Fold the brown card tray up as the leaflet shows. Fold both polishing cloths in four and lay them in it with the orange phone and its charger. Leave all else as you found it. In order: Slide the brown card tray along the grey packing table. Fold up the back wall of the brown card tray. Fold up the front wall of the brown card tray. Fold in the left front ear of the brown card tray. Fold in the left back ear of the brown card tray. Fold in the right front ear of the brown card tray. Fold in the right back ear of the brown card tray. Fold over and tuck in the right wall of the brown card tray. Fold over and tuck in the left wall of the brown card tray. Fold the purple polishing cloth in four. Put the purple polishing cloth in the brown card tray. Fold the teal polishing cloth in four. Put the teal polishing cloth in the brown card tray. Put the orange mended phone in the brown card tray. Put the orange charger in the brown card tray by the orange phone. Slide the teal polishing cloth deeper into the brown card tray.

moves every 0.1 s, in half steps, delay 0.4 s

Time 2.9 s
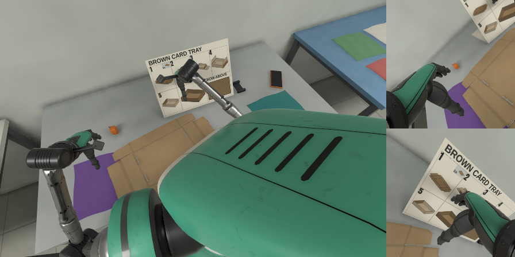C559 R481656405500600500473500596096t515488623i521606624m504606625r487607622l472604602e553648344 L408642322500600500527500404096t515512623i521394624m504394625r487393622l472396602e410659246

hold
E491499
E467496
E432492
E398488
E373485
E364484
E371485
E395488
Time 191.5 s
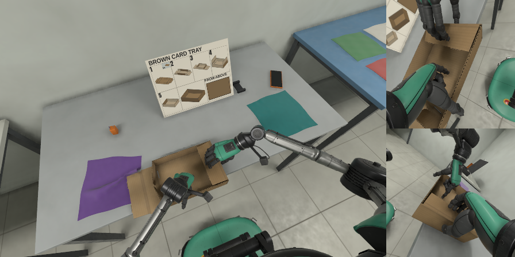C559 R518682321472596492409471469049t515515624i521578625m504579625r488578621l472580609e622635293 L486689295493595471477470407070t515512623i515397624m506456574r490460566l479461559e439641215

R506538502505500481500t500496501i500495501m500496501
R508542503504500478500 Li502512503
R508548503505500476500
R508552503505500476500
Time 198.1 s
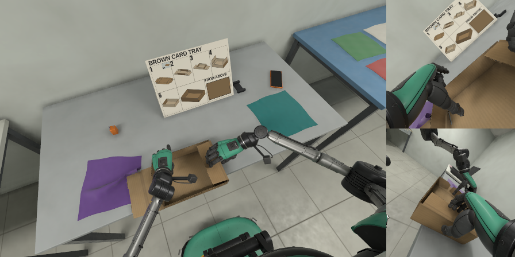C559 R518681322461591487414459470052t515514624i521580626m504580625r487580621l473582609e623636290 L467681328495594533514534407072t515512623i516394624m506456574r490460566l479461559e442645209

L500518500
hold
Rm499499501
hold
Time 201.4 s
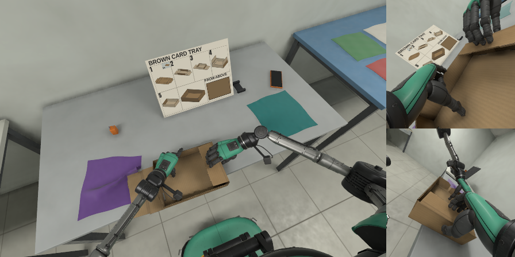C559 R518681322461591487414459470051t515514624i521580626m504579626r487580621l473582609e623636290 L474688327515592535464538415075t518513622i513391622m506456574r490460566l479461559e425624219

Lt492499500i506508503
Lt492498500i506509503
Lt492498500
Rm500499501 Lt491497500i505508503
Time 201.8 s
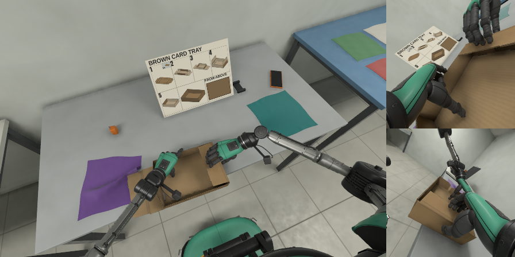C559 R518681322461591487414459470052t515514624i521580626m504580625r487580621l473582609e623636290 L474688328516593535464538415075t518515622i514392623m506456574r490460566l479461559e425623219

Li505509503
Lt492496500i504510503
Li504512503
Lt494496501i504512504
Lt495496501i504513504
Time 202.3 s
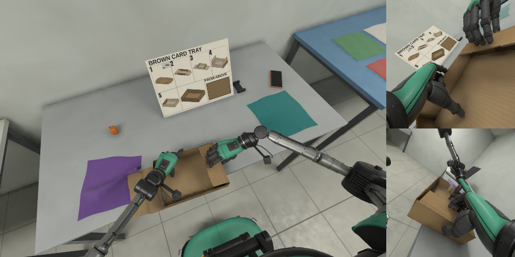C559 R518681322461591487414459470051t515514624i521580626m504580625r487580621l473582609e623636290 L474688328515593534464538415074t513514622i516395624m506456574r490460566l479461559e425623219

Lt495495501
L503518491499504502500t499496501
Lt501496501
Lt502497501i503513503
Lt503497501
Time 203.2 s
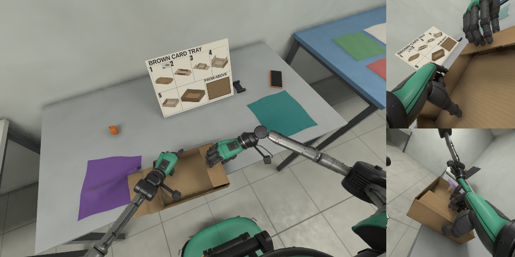C559 R518681322461591487414459470051t515514624i521580626m504580626r487580621l473582609e623636290 L474688328516592535463538415071t510513622i517397624m506456574r490460566l479461559e425623219

Lt507496502i501512503
hold
Rm500499501 Lt507497502
Li501511503
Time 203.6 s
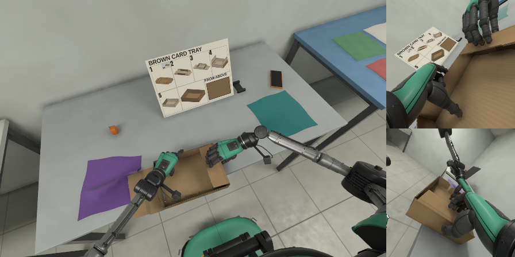C559 R518681322461591487414459470052t515514624i521580626m504580625r487580621l473582609e623636290 L474688327515592535463538416070t511512623i517397624m506456574r490460566l479461559e425623219

Lt506498501
hold
Li501512503
hold
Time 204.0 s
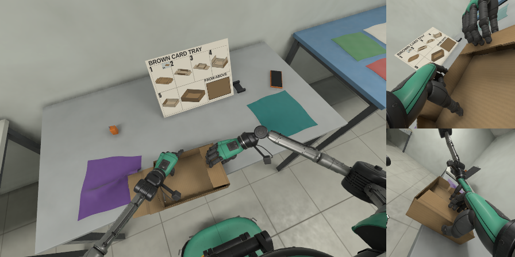C559 R518681322461591487414459470052t515514624i521580626m504580625r487580621l473582609e623636290 L474688327515592535462538416069t514511623i516398625m506456574r490460566l479461559e425622219

L503520492497498501500t504499500
L500520494497496501500t504500500
L500520494497494501500
L498520495498492499500t504500500
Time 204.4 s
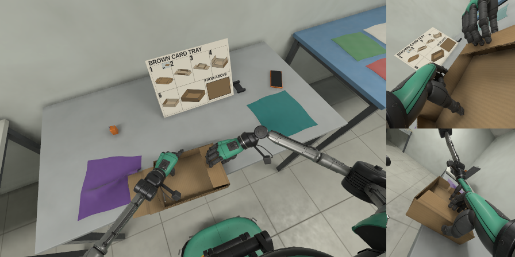C559 R518681322461591487414459470052t515514624i521580626m504580625r487580621l473582609e623636290 L474688327515592535462539416069t516511624i516397625m506456574r490460566l479461559e425622219

L498520495498492499500i500511502
Lt504500500
hold
Lt505500500
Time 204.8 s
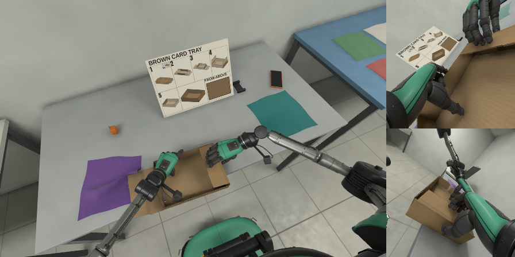C559 R518681322461591487414459470052t515514624i521580626m504580626r487580621l473582609e623636290 L474688328514592536466538414069t515511623i517399625m506456574r490460566l479461559e426625217

hold
hold
R499506497500502494500i500499500m500498499 Lt505501500
R498508495502502490500 Li500507502
R498510495504504489500
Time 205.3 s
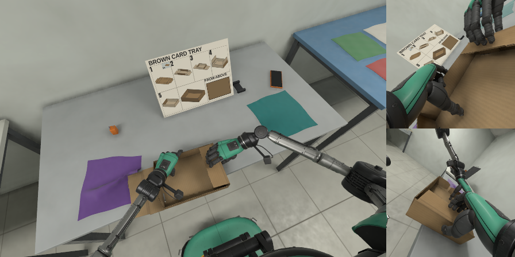C559 R518681322461591487414459470052t515514624i521580626m504580626r487580621l473582609e623636290 L474688328513593535467538414068t515511623i516401625m506456574r490460566l479461559e427626217

R498510495504504489500t500502500i500498500m500497500r500498500l500498500 Lt505501499
R499512497505502487500t500505500i500497500m500499501 L498518493
R499512497503500486500t500508499i500496499m500499500r500494500l500494500 Lt505500500i500509502
R498510499503500486500 Lt508498501
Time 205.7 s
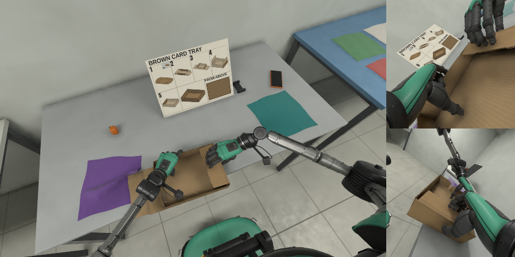C559 R518682321466593489411464471051t515514624i521579626m504579625r487580621l473582609e624636291 L474688328513593535467538414068t515511623i516400625m506456574r490460566l479461559e427626217

R500510500504500489500t500498500i500501500m500499500r500501500l500501500 Lt507497501
R500508500503500492500t500495501i500501500r500503500 Lt508497501
Rm501499501 Lt507497501
Lt505498500
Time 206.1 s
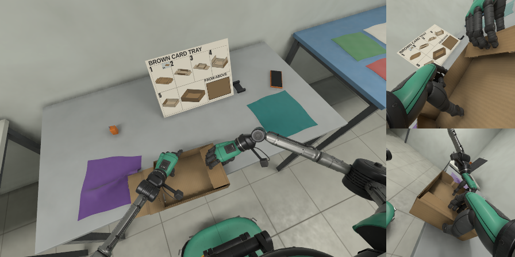C559 R518684321474596492408472472043t515520624i521577625m504579625r487575621l473577609e623634292 L474688328513593535467538414068t516512623i515400625m506456574r490460566l479461559e427627217

Rm501498501
Ri500500501 Lt504498500
Lt504498501
hold
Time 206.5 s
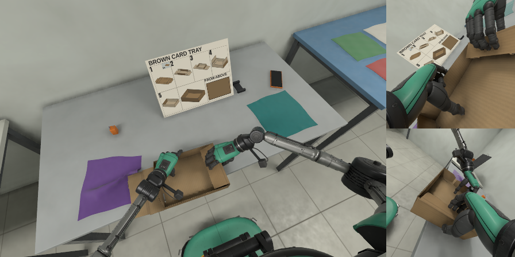C559 R519685321476597493407475471048t515516625i521578625m504579625r487578621l472580609e623634293 L474688328513593535466538414068t518511623i515400625m506456574r490460566l479461559e427626217

hold
R498508499500498494500t500502500i500499499m500498500r500498500l500498500 Lt502498500
R498510499502498488500t500504499i500497499r500494500l500494500 Lt501498500
R498512499504500484500t500508499i500495499m500497499 Li501508502
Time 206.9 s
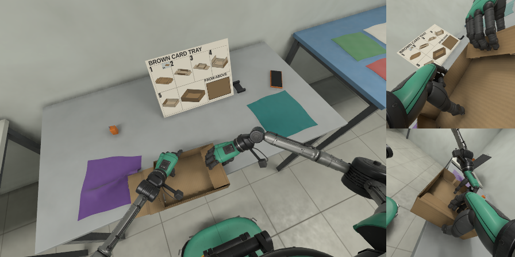C559 R519685321476597493407475471049t515515625i521578626m504579626r487578621l472580609e623634293 L474688328513593535467538414067t518510623i515400625m506456574r490460566l479461559e427627217

R500512500506500485500 Lt502498500
R500512500506500485500 Lt501498500
R501512503505500487500t500504500i500496500m500498500l500498500
R501510503503500486500m500498500l500497500
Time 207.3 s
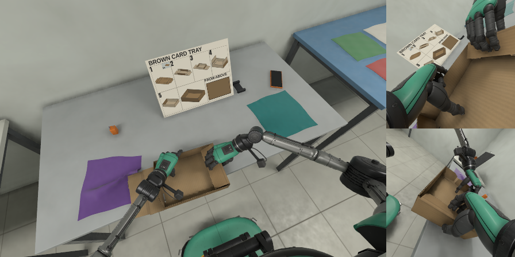C559 R519686321484599495406483470041t515521624i521575625m504577625r487573621l472575609e621634294 L474688327513593535467538413067t518510623i515400625m506456574r490460566l479461559e427627217

R503512503503500486500
R504510501504500489500
R504510501503500492500
R504508501502500494500 Lt500499500
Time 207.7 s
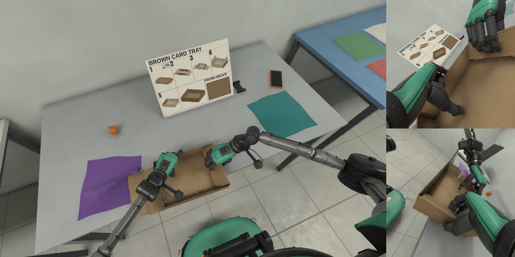C559 R519688321492600498405492470034t515525624i521573625m504575625r487572621l472572609e619633296 L474688327513593535467538413067t518510623i515399625m506456574r490460566l479461559e427627217

R505510504
R503508503501500496500
Ri500498500
Rt500503499i500496500m500497500l500498500
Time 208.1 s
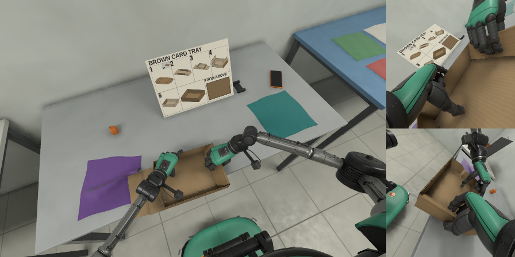C559 R520689321497600500405497470033t515525624i521572625m504574625r487572621l472572609e618632297 L474688327513593535467538413067t518510623i515399625m506456574r490460566l479461559e427627217

hold
Rl500498500
Rt500501500i500496500r500499500
hold
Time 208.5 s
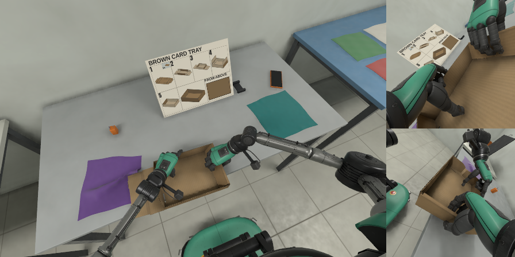C559 R520690321498600500405498470032t515526624i521572625m504574625r487572621l472571609e618632297 L474688327513593535467538413067t518510622i515399625m506456574r490460566l479461559e427627217

Li501509502
Lt500498500
hold
hold
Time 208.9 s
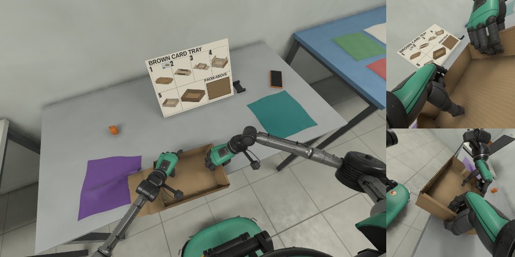C559 R520690321498600500405498470028t515528623i521571625m504572625r487572621l472569609e618632297 L474688327513593535467538413067t518510622i515399625m506456574r490460566l479461559e427627217

Li501509502
R504502501 Lt499498501
hold
R504504501499500497500
R504504501i500497499
hold
R504502501
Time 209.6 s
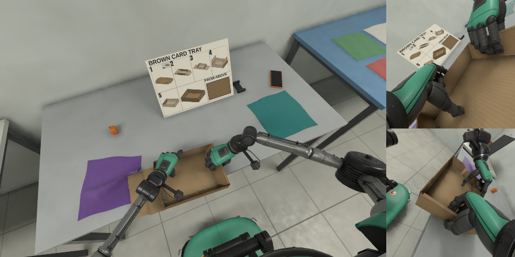C559 R520690321498600500405498470028t515528623i521571626m504572625r487571621l472569609e618632297 L474688327513593535467537413067t518510622i515400625m506456574r490460566l479461559e427627217

R506502502501500498500t500502500i500496499m500498500l500498500
hold
hold
R503502503m500498500
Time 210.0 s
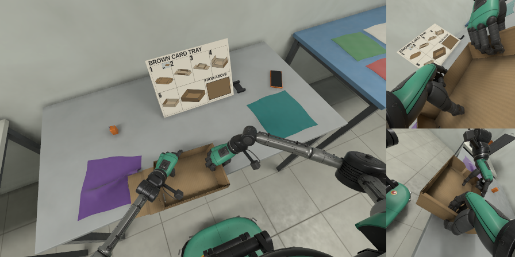C559 R520690321499600500405499470028t515528623i521571625m504572625r487571621l472569609e618632297 L474688327513593535467537413066t518509623i515400625m506456574r490460566l479461559e427627217

Lt498499500
R504502501
Rt500502500i500494500m500497500r500499500l500499500
Rt500503499m500496499
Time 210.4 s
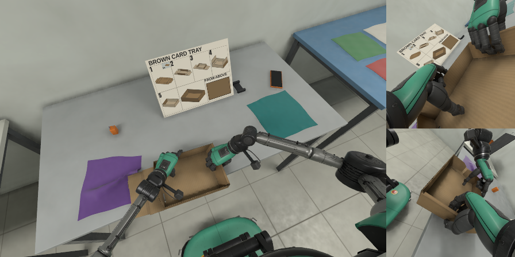C559 R521690321500600500405500470026t516530623i521571625m504571625r487571621l472567609e618632297 L474688327513593535467537413066t518509623i515400625m506456574r490460566l479461559e427627217

Rt500504499i500493499
Rt500505499i500492498m500495499r500499500l501498500
Rt500505499i500491498r500499500
Rt500506499i500491498m500495499
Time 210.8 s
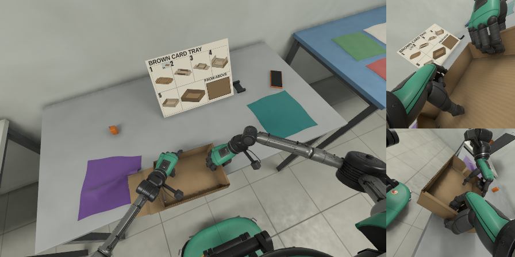C559 R521690321499600500405500470024t516531623i521570626m504571625r487571621l472567609e618632297 L474688327513593535467537413066t517510623i515400625m506456574r490460566l479461559e427627217

Rt501507498i500490498m500494499r500499500l500499500
Rt501508498i500489498r500498500
Rt501509497m500494498l500499500
Rt501510497i499488497m500493498
Rt501512496r500498500
Rt501513496i499487497
Rt501514495i500487496r500497499 Lt497498500
Rt502515494i500486496m500493497
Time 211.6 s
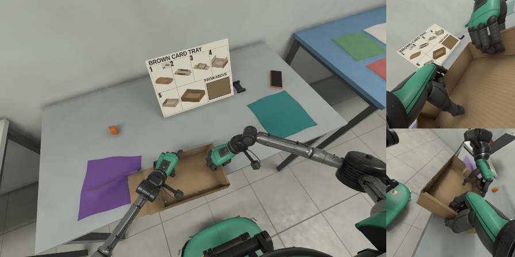C559 R521690321499600500405499470019t515535623i521568626m504569626r487568621l473564609e618632297 L474688327514593535467537413066t517510622i515400625m506456574r490460566l479461559e427627217

Rt502516494m500492497
Rt502517494i500485496
hold
R503502503501500498500t502519492i499484495m501492497
hold
Rt502521491i499483495m501491497
hold
Rt503522490i500482494m500490497
Rt503523490i500481494r500497499
Rt503524489
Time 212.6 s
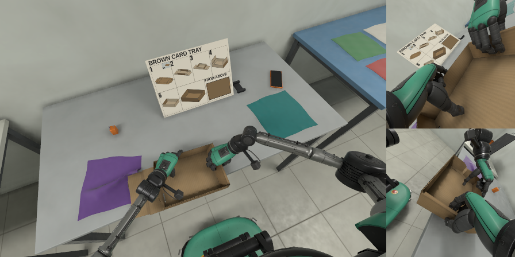C559 R521690321500600500405500470018t516535622i521568626m504568625r487568621l473564609e618632297 L474688327514593535467537413066t517510622i515400625m506456574r490460566l479461559e427627217

Rt503525488i499480493m500489496
Lt497498500i502509502
Rt503527487i499479493
hold
Rt504529486i500478493m501488496r501496499
hold
Rt504530484i500477491m501488495 Lt496498500i501508502
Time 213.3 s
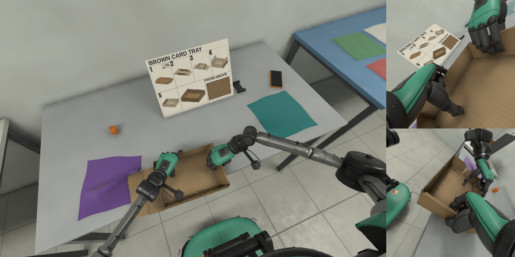C559 R521690321500600500405500470018t515536622i520567625m504568625r487567621l473564609e618632297 L474688327514593535468537413066t517510622i516400625m506456574r490460566l479461559e427627217

hold
Rt504532483i500476491m500487495
hold
Rt504534482i499475491m500486495l500498500 Li500509502
hold
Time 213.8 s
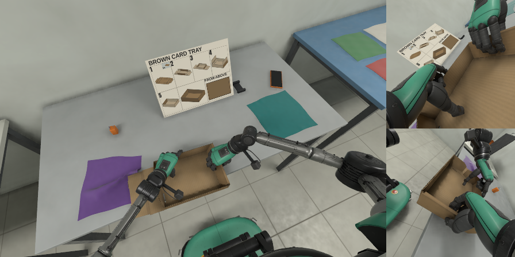C559 R521690321500600500405500470017t516536622i520567625m504568625r488567621l473564609e618632297 L474688327514593535468537413066t517510622i516400625m506456574r490460566l479461559e427627216

hold
Rt504532482i499478491m501489496r500497500l500498500
Ri499479492m501490497l500497500 Li502508502
hold
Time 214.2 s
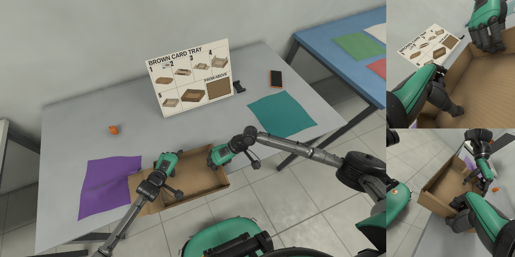C559 R521690322500600500405500470011t516538622i521563625m504564624r488565620l473563609e619632297 L474688327514593535468537413066t516509622i515400625m506456574r490460566l479461559e427627216

R497498501t504530483r500497500
Rt504531482l501497499
Li502508502
Rr500497499
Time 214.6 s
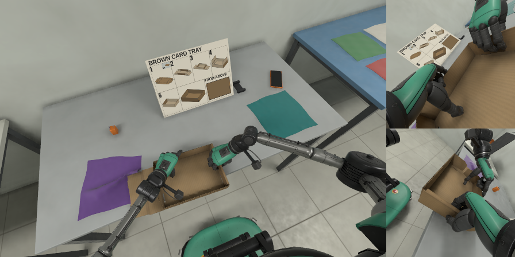C559 R522690322500600500405500470004t516542621i520560624m504560624r488562620l472561609e619632297 L474688327514593535468538413066t516509622i515401625m506456574r490460566l479461559e427627216

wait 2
R499500502499500504500
R501500503498500506500
R505498504497502508500
R507498505497502509500 Li502508502
R509498505498502512500
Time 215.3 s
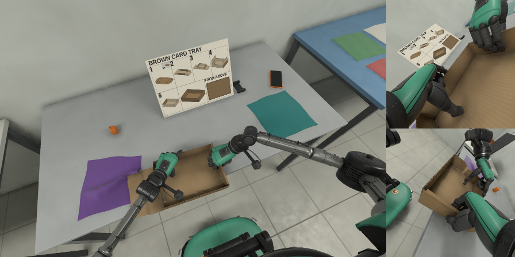C559 R522690321499600500405499469004t516541621i519559625m504560624r488560621l472560609e619632297 L474688327514593535468538413066t516509622i515401625m506456574r490460566l479461559e427627216

R508498507498502512500
R508498507497502509500
R508498507497502508500t504529483m500491496r500495499l500497499e513494499
R507498505
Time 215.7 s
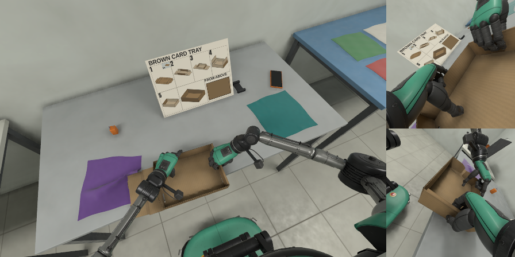C559 R522690321493600498405492469003t515542621i519560625m504560624r488561621l472561609e621633295 L474688327514593535468538413066t516509622i516400625m506456574r490460566l479461559e427627216

hold
Rt504531483i501476490m501488496r501494498 Li500509502
hold
hold
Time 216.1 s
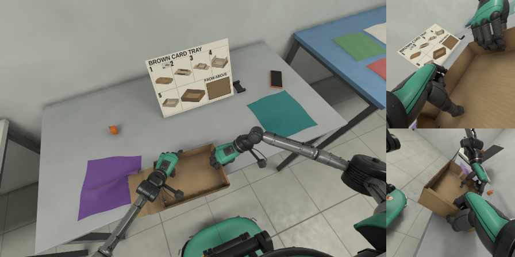C559 R523690322487599496406487469003t515542621i519560625m504561625r487561621l472562609e623632294 L474688327514593535468538413065t517509622i516400625m506456574r490460566l479461559e427627216

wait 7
Lt495499500
hold
Li500509502
hold
hold
Rt504530483i501475489m501488494r500493497
hold
hold
R503500503501502496500i498477490r501493497
R501502503503502492500 Lt495499500
R500504500503502491500i496478490
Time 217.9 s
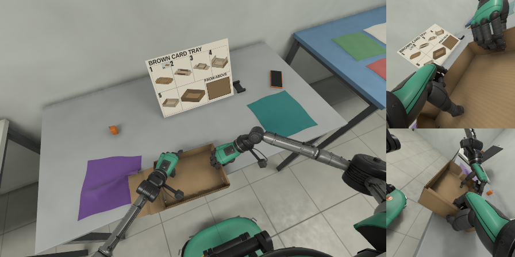C559 R523690322487599496406487469003t516543622i521560626m505561625r487561621l472562609e623632294 L474688327514593535468538413065t517508622i515400625m506456574r490460566l479461559e427627216

R503508499503500491500i490481492r501495498
R504510500
R504514500t501532481i489481491l501497500
R503518503i494478490 Lt495499500
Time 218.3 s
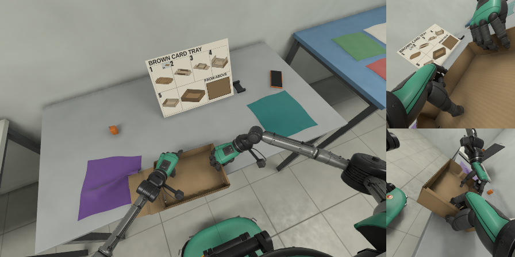C559 R522690322491600498405490470003t518541622i531558625m505559625r488560621l473561609e622632295 L474688327514593535468538413065t517508622i515400625m506456574r490460566l479461559e427627216

R501520503 Lt495499500
R501522503t503531482i499477489l502496499
R503524503t505532481i500476489r500497499l500497499
Li502509502
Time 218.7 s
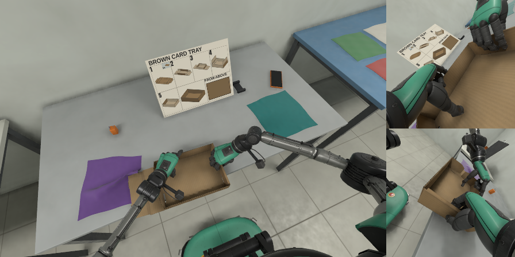C559 R523690322492600498405492469003t516542622i521560626m505560625r488561621l472561610e621632296 L474688327514593535468538413065t516508622i515400625m506456574r490460566l479461559e427627217

hold
hold
hold
hold
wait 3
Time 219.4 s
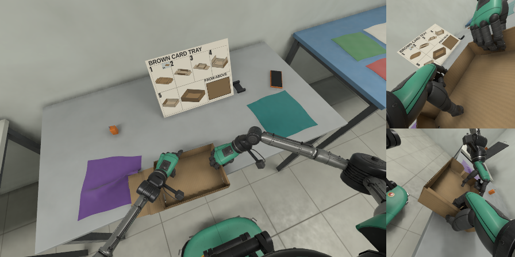C559 R523690322492600499405492469003t516542622i520559625m505560624r488561621l472561609e621632296 L474688327514593535468538413065t516508622i515400625m506456574r490460566l479461559e427627217

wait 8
R501520503
R501516503
R499512502
R499508502
R499506502
R499504502t503526487i500482493m500491497
R497502501t501509496i500494498m500497499r500499500l500499500
Rt500499500i500501500m500501500r500501500l500501500
Rt500499500i499501500l500502500
R499504502t500499500i499502500m500502500r500502500l500502500
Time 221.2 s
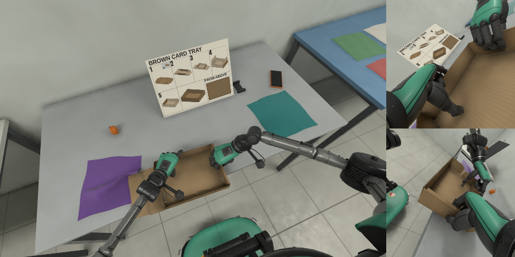C559 R523690322493600498405493469004t516542622i520560626m505560625r488561621l472561609e621632296 L474688327514593535468538413065t516508622i516401625m506456574r490460566l479461559e427627216

Rt500499500i500502500m500502500r500503500l500503500
Rt500493500i500505499m500506499r500506500l500507500
Rt499483501i501511499m500512500r500512500l500510500 Lt495499500
Rt499484502i501509500m500510501r500509501l500509500
Rm500504501r500504501
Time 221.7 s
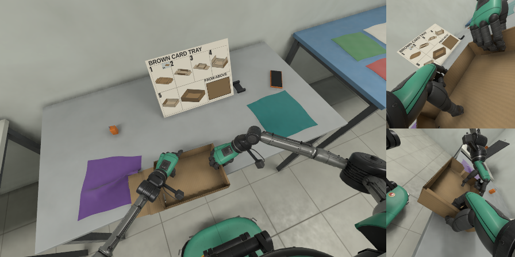C559 R522690322493600498405493469009t516539622i520562626m505562625r488563621l472563609e621632296 L474688327514593535468538413065t516508622i516401625m506456574r490460566l479461559e427627216

hold
Rm499499500r500499500
Ri500499500
hold
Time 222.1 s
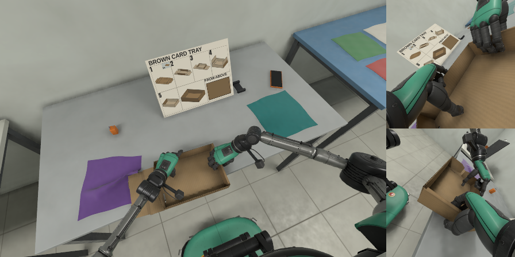C559 R523691322493600498405493470034t515524624i521572625m505573625r488573621l472573609e621632296 L474688327514593535468538413065t516508622i516401625m506456574r490460566l479461559e427627216

hold
hold
Li500508502
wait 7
Li501509502
hold
hold
hold
hold
R500500500
hold
Li501508502
R498500499
hold
hold
hold
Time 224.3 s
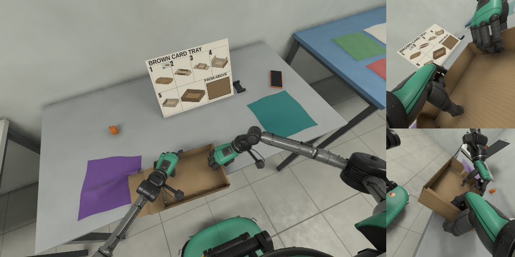C559 R523691322493600498405493470036t515521624i521572626m504572625r488573622l472574609e621632296 L474688327514593535468538413065t516508622i515400625m506456574r490460566l479461559e427627216

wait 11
R499488502
R500476500501500498500
R499468502
R498468499
R497468501499500497500
R498470499
R499472502501500498500
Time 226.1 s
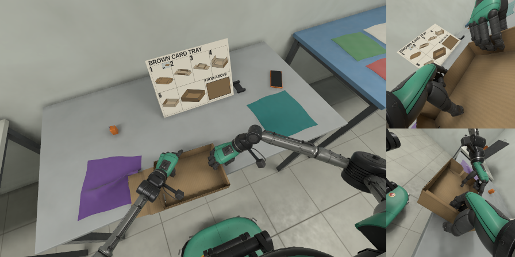C559 R523686322494600499405494470036t515521624i521572626m504572625r488573622l472574609e622631296 L474688327514593535468538413065t516508622i515400625m506456574r490460566l479461559e427627216

R502476501501500498500
R502476501
R500476500501500496500
R505486504501500496500
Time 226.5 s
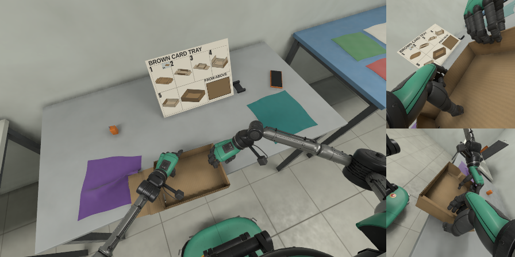C559 R523680322495600499405495470036t515521624i521572626m504572625r488573622l472574609e622629297 L474688327514593535468538413065t516508622i515400625m506456574r490460566l479461559e427627216

R511496506500500496500
R515502506500500496500
R515502506502500494500
hold
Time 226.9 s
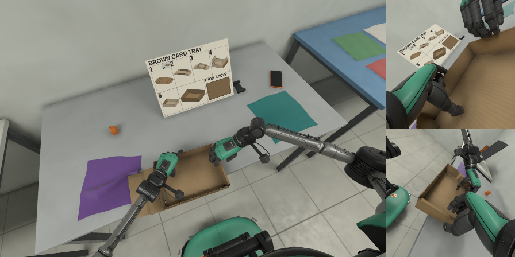C559 R524676322497600500405497470036t515521624i521572626m504572625r488573622l472574609e623627298 L474688327514593535468538413065t516508622i515400625m506456574r490460566l479461559e427627216

hold
hold
hold
hold
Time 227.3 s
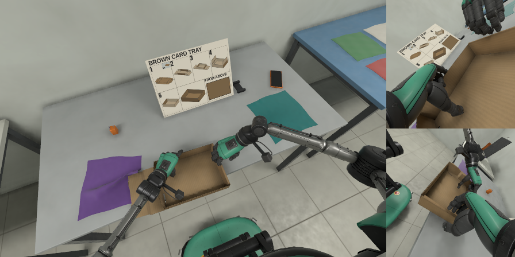C559 R527676323500600501405500470036t515521624i521572626m504572625r488573622l472574609e624626298 L474688327514593535468538413065t516508622i515400625m506456574r490460566l479461559e427627216

hold
hold
hold
hold
hold
hold
hold
hold
hold
hold
R499500502
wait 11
Li500509502
hold
hold
R499504502
R501506503
R502508501 Li501509502
R502508501
R500510500
R499514502
